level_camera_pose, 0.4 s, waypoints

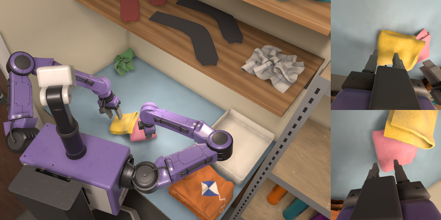R -42 1130 813, -6 97 23, -25 -24 94, 44. L -208 1126 906, 23 97 -6, 94 -24 -25, 44. Base. Camera 1189, 3 76 65, 100 -4 0
R489783453494597523475476594044 L448782476523597494594476475044 B500500500

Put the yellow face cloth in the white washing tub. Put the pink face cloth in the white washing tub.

R490791453494597524476475594044 L446791477524597493594475476044
